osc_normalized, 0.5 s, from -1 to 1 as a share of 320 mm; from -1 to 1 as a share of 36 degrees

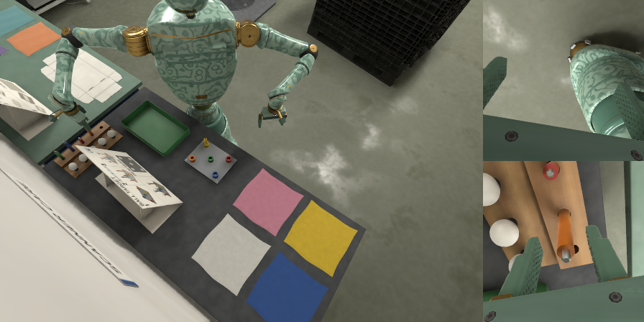R 211 -596 109, -2 1 -100, -72 -70 1, 46. L 322 340 101, 0 0 -100, 0 -100 0, 110. Base. Camera 1107 8 1227, -46 11 -88, 16 99 4

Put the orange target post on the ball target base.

[0.000, -0.003, -0.053, 0.002, 0.008, 0.000, 0.17, 0.000, 0.000, 0.000, 0.000, 0.000, 0.000, -1.00, 0.000, 0.000, 0.000]
